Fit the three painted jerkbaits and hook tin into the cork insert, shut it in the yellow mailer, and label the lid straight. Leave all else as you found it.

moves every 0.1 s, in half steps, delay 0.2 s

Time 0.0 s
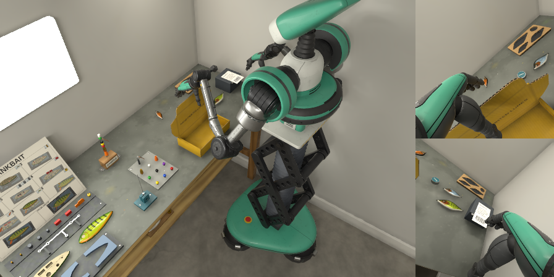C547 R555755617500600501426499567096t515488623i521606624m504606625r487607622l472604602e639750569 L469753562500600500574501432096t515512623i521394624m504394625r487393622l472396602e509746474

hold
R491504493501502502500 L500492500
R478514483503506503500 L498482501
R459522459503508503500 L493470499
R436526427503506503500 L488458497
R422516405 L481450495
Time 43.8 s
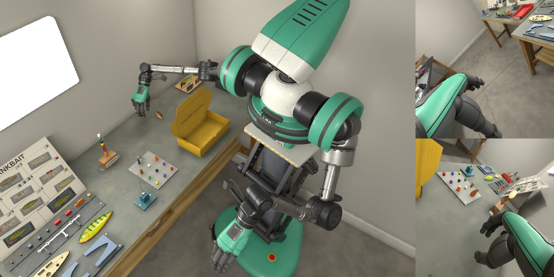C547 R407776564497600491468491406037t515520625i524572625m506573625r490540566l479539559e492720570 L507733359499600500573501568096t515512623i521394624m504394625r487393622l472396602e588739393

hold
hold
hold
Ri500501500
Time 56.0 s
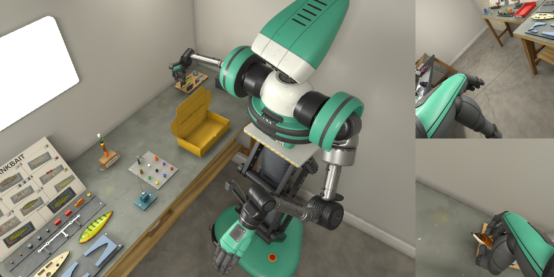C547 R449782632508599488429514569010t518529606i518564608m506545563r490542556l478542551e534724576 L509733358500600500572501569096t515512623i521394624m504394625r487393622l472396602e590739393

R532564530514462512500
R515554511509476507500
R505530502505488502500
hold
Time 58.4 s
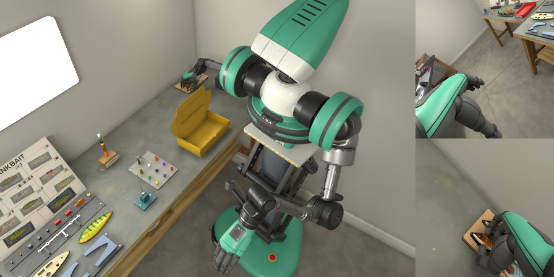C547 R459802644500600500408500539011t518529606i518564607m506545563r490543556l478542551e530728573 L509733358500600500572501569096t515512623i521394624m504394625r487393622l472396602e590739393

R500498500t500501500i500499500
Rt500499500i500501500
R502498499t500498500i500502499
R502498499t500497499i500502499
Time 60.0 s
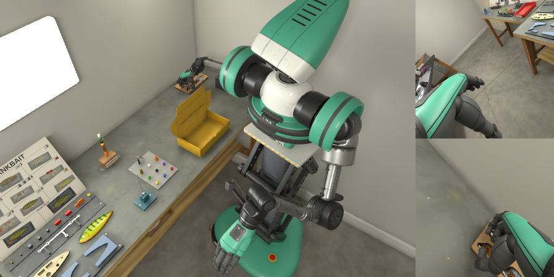C547 R455794633499600499406500535017t517525606i517569607m506544574r490540565l478540558e539728571 L509733358500600500572501569096t515512623i521394624m504394625r487393622l472396602e590739393

R457458384496486506500l501499501
R459460383496486506500
R459462383494486507500
R460464380494486507500
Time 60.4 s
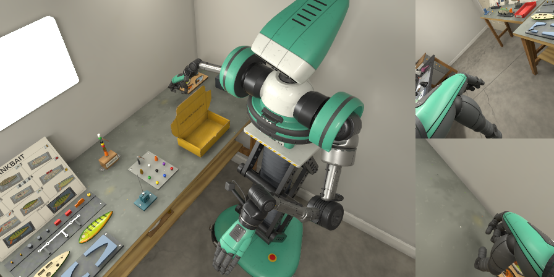C547 R446784609496600496404497526017t517525606i517569607m506543574r490540566l479539559e546730567 L509733358500600500572501569096t515512623i521394624m504394625r487393622l472396602e590739393

R462466379496484506500
R462466381497484508500
R462466381497484508500
R464466380498484510500
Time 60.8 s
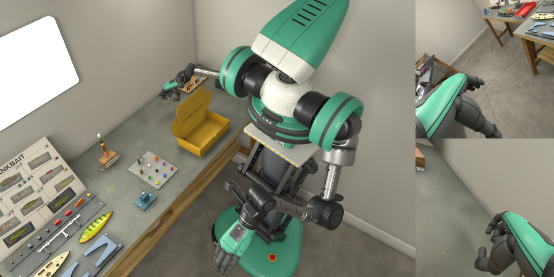C547 R437776583491599493402493516017t517525606i517569607m506543574r490540566l479539560e547733563 L509733358500600500572501569096t515512623i521394624m504394625r487393622l472396602e590739393

R464466380499484509500
R466468380499484509500e471510499
R465470378498484510500e466504508
R468470379498484510500e461512499
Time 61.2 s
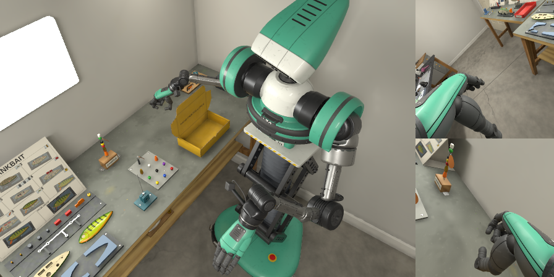C547 R429769557486599491401486505017t517525606i517569607m506543574r490540566l479539560e544737560 L509733358500600500572501569096t515512623i521394624m504394625r487393622l472396602e590739393

R468470379499482509500
R470470378500482511500
R470470378500482511500
R471472375500480511500
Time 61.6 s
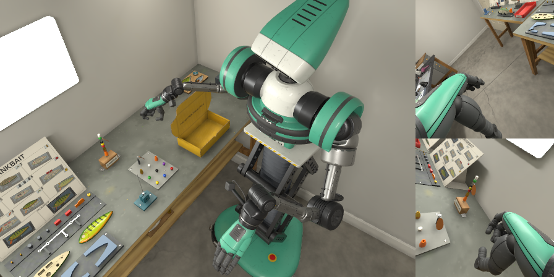C547 R422762531481597489402480493017t517525606i517569607m506543574r490540566l479539560e535740560 L509733358500600500572501569096t515512623i521394624m504394625r487393622l472396602e590739393

R472474377501480513500
R472472377501480513500
R474472377501480513500
R476474378501478513500
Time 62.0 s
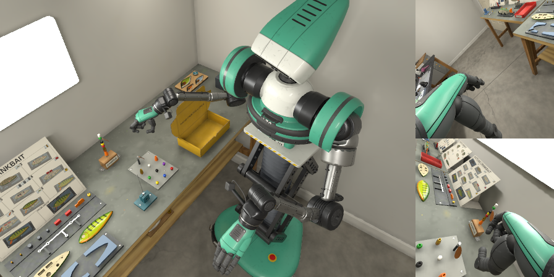C547 R415756504474596487406472479017t517525606i517569607m506543574r490540566l479539560e521745554 L509733358499600500572501569096t515512623i521394624m504394625r487393622l472396602e590739393

R478476381501478513500
R481480399501480513500
R487484423500484511500
R493490453499488507500
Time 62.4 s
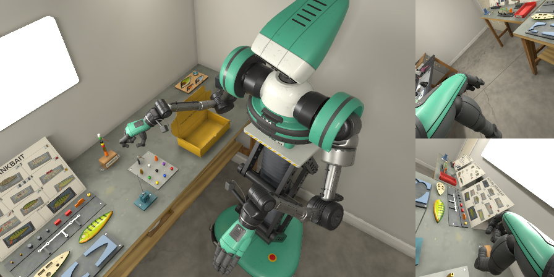C547 R410751481469594484413465466017t517525606i517569607m506543574r490540566l479539560e506747545 L509733358500600500572501569096t515512623i521394624m504394625r487393622l472396602e590739393

R498496481
hold
hold
R501500502500500500500
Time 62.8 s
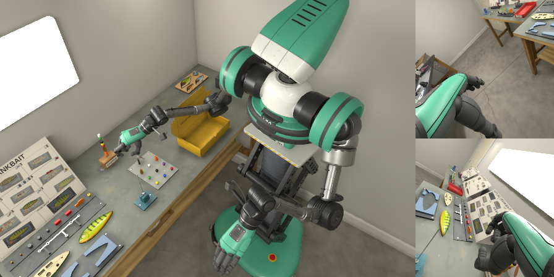C547 R407748466465592482419460457017t517525606i517569607m506543574r490540566l479539560e500747541 L509733358500600500572501569096t515512623i521394624m504394625r487393622l472396602e590739393

B498499497
B494497487
R499500503 B487495473
B480492459
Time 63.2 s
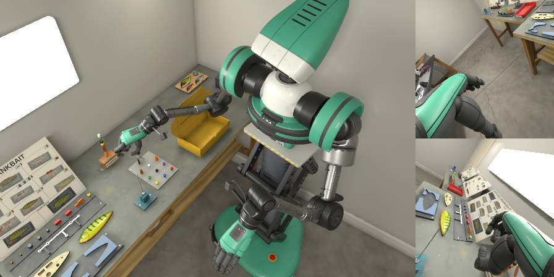C547 R407748467465592481419460457017t517525606i517569607m506543574r490540566l479539560e501747541 L509733358499600500572501569096t515512623i521394624m504394625r487393622l472396602e590739393

B473489447
B469488438
B466487431
B464487427
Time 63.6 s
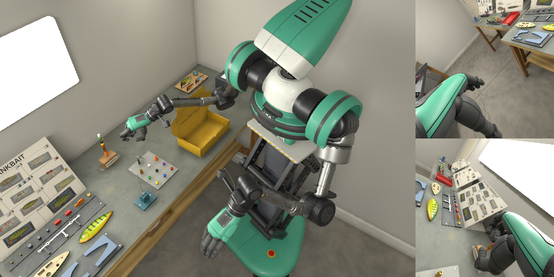C547 R410749493463592486415460467017t517525606i517569607m506543574r490540566l479539560e512747556 L499733373500600500580500560096t515512623i521394624m504394625r487393622l472396602e583739399

B463487426
B464487428
B467487433
B471489442
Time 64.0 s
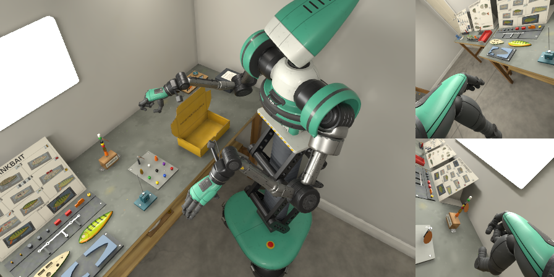C547 R424749540461592494409460485017t517525606i517569607m506543574r490540566l479539560e537747580 L485733404500600500591500542096t515512623i521394624m504394625r487393622l472396602e573739411

B476491453
B483493465
B490495479
hold
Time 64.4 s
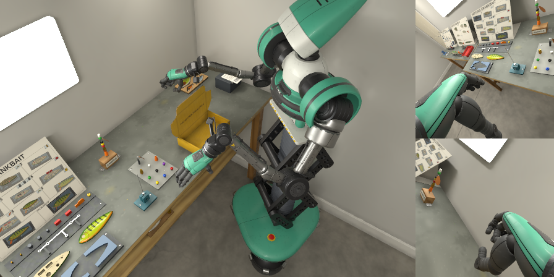C547 R442749574460592500408460500017t517525606i517569607m506543574r490540566l479539560e561747595 L481732430499600500596501527096t515512623i521394624m504394625r487393622l472396602e567739423

hold
hold
hold
hold
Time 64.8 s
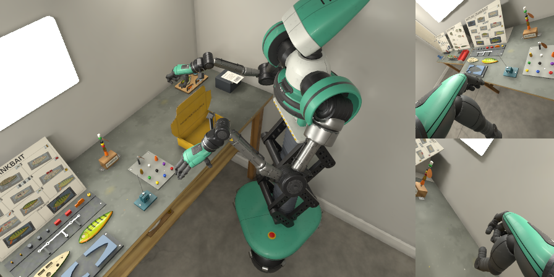C547 R448749583460592502409460505017t517525606i517569607m506543574r490540566l479539560e566747598 L479733437499600500598501522096t515512623i521394624m504394625r487393622l472396602e566739426

hold
hold
hold
hold
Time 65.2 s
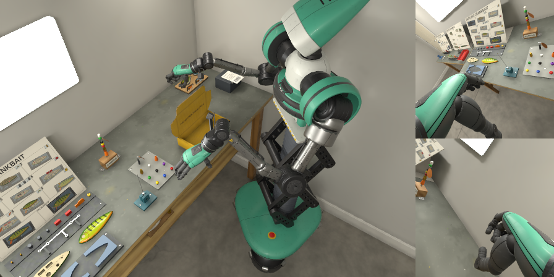C547 R448748583460592502409460505017t517525606i517569607m506543574r490540566l479539560e566747598 L479733437499600500598501522096t515512623i521394624m504394625r487393622l472396602e566739426

Rt500497504i499505503m500501503
Rt500483513i499523508m499508520r499500508l500499503
Rt500464514i501541506m497538539r497517536l500503524
Rt497449501i503549498m496569535r494556548l495531544
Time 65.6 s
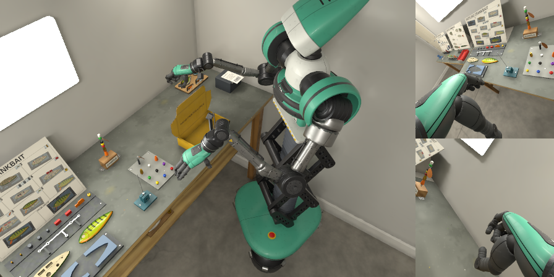C547 R448749583460592502408460505018t517524607i517570608m506544574r490540566l479539560e566747598 L479733437499600500598501522096t515512623i521394624m504394625r487393622l472396602e566739426

Rt497457490i505535493m497576514r498580532l490572532
Rt497473486i504520492m502548498r498575504l490583501
Rt500490491i502509495m502521494r502543489l493557482
Rt501496495i501505498m502509496l500523482
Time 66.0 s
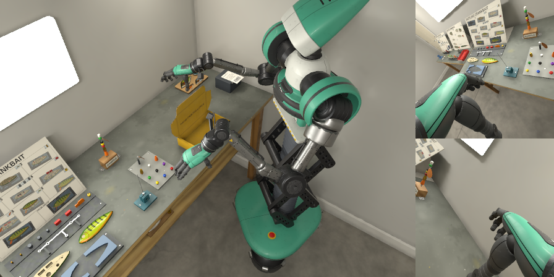C547 R448749583460592502408460505096t515475616i519621611m502605616r485587616l474566604e566747598 L479733437499600500598501522096t515512623i521394624m504394625r487393622l472396602e566739426

R501500502t501501501i500501501m501503500r501501501l503498502
R504504516499502498500t500508507i500493507m500495506r501492507l504496505
R510512535497502497500t500511509i500488510m500490509r500490509
R519532559493506494500t500506505i500496503m500499501r500495504
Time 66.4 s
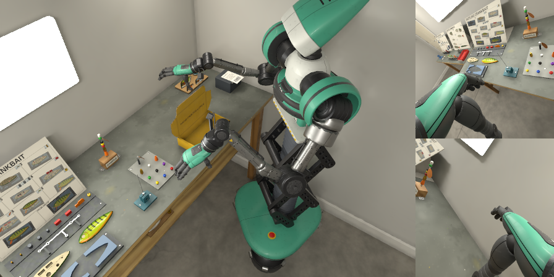C547 R448749583460592502408460505096t515464607i521630607m504628610r487629605l469623586e566747598 L479733437499600500598501522096t515512623i521394624m504394625r487393622l472396602e566739426

R523554579493512490500t500497498i500497502m500499501l500498502
R524566592492516486500t500499499i500497502m500497502r500498501
R524568596491518484500
R523566599493522483500t500503502
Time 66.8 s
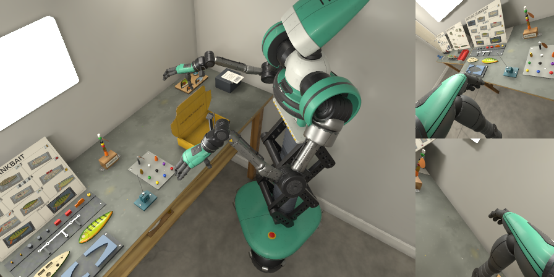C547 R451754592463593501407463509096t515473615i521622614m504622615r487621613l472617593e572746601 L479733437499600500598501522096t515512623i521394624m504394625r487393622l472396602e566739426

R520566602495524483500t500503502
R519562605495524483500
R518558608496524480500t500503502i500499501
R517552610496524480500t500509504i500493503m500497501
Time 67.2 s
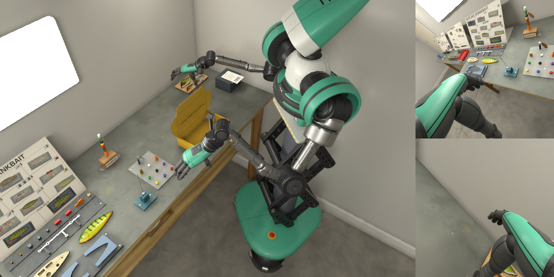C547 R457770616476597499407477527096t515473614i521618617m504618618r487619614l472615594e574744603 L479733437499600500598501522096t515512623i521394624m504394625r487393622l472396602e566739426

R513548612498526481500t500501501i501500500m500501500
R509542609499526483500i500501499
R508538605502526484500i500504498m500502499
R505534583503520488500t500498499
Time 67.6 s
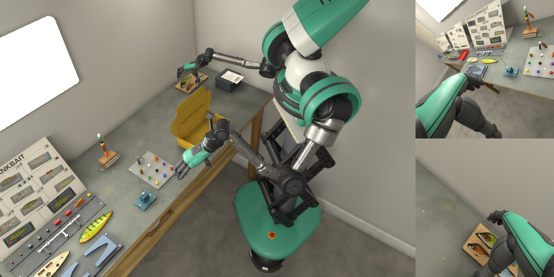C547 R460781637488599498410490542096t515479617i521614619m504617619r487619614l472615594e569741607 L479733437499600500598501522096t515512623i521394624m504394625r487393622l472396602e566739426

R501530554503514492500
R498520527502508495500
hold
hold
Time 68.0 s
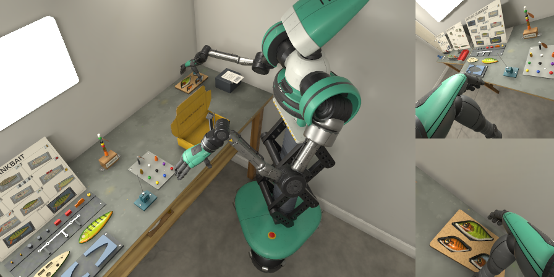C547 R462790658499600499418500557096t515476616i521618617m504619618r487619614l472615594e560738610 L479733437499600500598501522096t515512623i521394624m504394625r487393622l472396602e566739426

hold
hold
hold
hold
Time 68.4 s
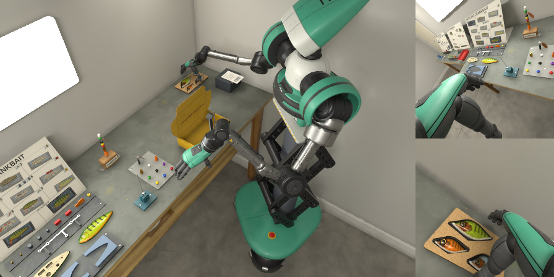C547 R462791659500600500419501558096t515476616i521618617m504619618r487619614l472615594e559738610 L479733437499600500598501522096t515512623i521394624m504394625r487393622l472396602e566739426

R503500501
hold
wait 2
R500514500
R501528502
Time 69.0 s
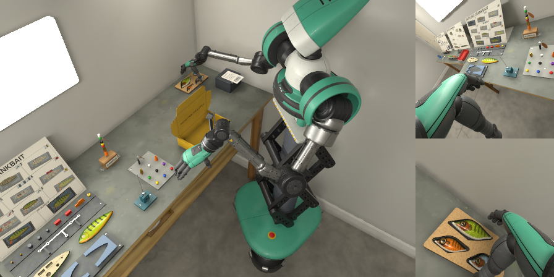C547 R462791659500600500419500558096t515476616i521618617m504619618r487619614l472615594e560738610 L479733437499600500598501522096t515512623i521394624m504394625r487393622l472396602e566739426

R501530502
R501522502
R500518500
R502516499
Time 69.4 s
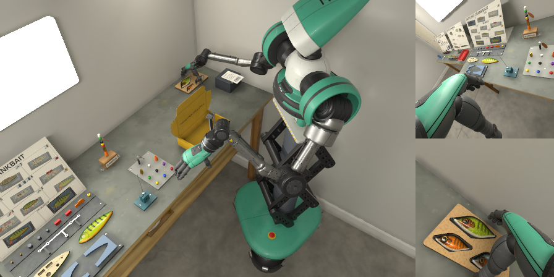C547 R463796659501600500419501558096t515476616i521618617m504619618r487619614l472615594e559738610 L479733437499600500598501522096t515512623i521394624m504394625r487393622l472396602e566739426

R500510500
R500504500
hold
hold
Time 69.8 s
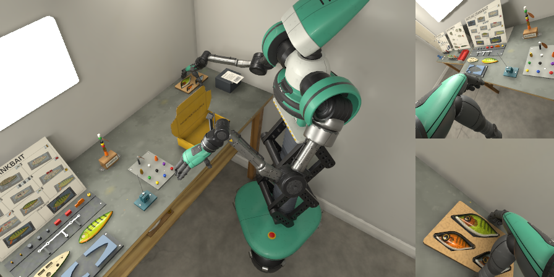C547 R463799659500600500419500558096t515476616i521618617m504619618r487619614l472615594e558738609 L479733437499600500598501522096t515512623i521394624m504394625r487393622l472396602e566739426

Rt500506504i500494504m500494504r500494504l500495504
Rt500511507i500489507m500489507r500489507l500490508
Rt500507504i500494504m500498501r500494504l500495504
Rt500506501i500496501m500498500r500495503l500496503
Rt500511502i500493502m500496501r500494502l500495503
Rt500508502i500495501m500495502
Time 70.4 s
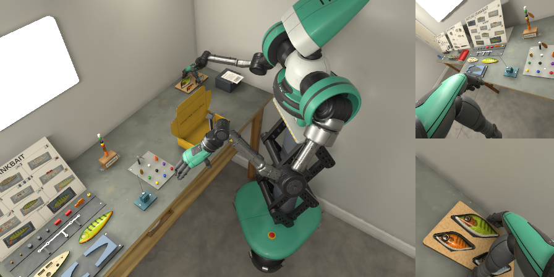C547 R463799659500600500419500558096t515483621i521612621m504612623r487612619l472609599e558738609 L479733437499600500598501522096t515512623i521394624m504394625r487393622l472396602e566739426

Ri500496501
Rr501500500
Ri500498500r500501500
hold
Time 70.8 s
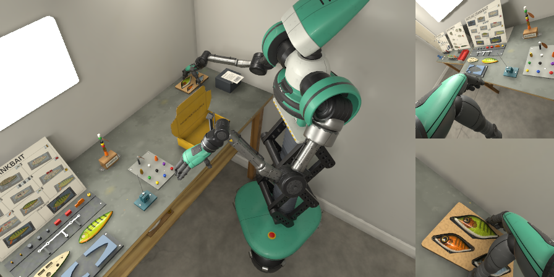C547 R462799659500600500419500558096t515485621i521608623m504609623r488608621l472603603e558738609 L479733437499600500598501522096t515512623i521394624m504394625r487393622l472396602e566739426

hold
R498502479r500498501
R494502461
R491504449
R492502445
R490502441
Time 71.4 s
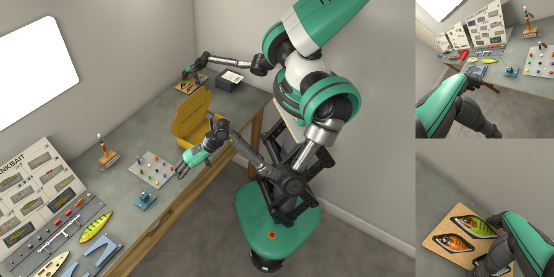C547 R462799656500600500419500558096t514486622i520608623m504609623r488609621l472603603e559740608 L479733437499600500598501522096t515512623i521394624m504394625r487393622l472396602e566739426

R489504444
R489502444t502505502r500497501
R489502444
R489502444
